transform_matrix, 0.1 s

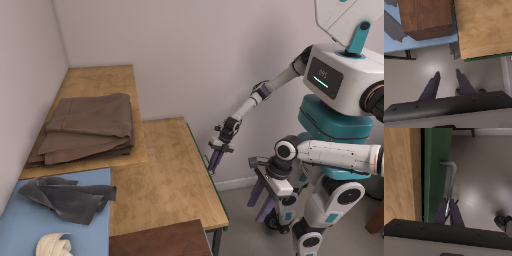R 510 -117 688, 36 23 -91, -91 -14 -39, 12. L 456 328 909, 20 3 -98, 14 -99 0, 50. Base. Camera 736 825 1575, -10 -83 -55, -99 10 3
right matrix: 0.214 -0.910 0.356 0.510 -0.964 -0.138 0.227 -0.117 -0.157 -0.392 -0.907 0.688; gripper: 0.012
left matrix: 0.969 0.142 0.203 0.456 0.139 -0.990 0.026 0.328 0.205 0.003 -0.979 0.909; gripper: 0.050
base: 0.000 0.000 0.000

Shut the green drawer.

right matrix: 0.218 -0.899 0.380 0.526 -0.963 -0.135 0.234 -0.115 -0.159 -0.417 -0.895 0.689; gripper: 0.000
left matrix: 0.969 0.141 0.202 0.457 0.139 -0.990 0.026 0.328 0.204 0.003 -0.979 0.909
